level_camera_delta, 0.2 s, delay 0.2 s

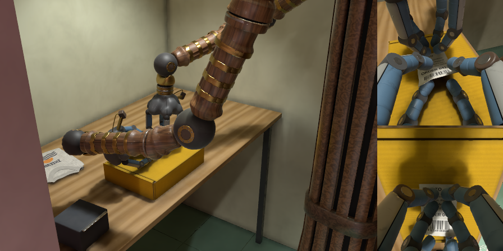R -98 717 1375, -5 100 -7, 18 -6 -98, 14, tips 0 -17 179, 16 0 179, 0 17 179, -17 0 179. L -154 710 1300, 70 39 60, 67 -64 -38, 39, tips 0 30 179, 30 0 179, 0 -29 179, -29 0 179. Base. Camera 829, 0 43 90, 100 1 0

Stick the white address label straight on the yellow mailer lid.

R496504496500500500499t500500501i500500500m500500500r500500500 L500500500500500500501t500500501i500500500m500500500r500500500 B500500500
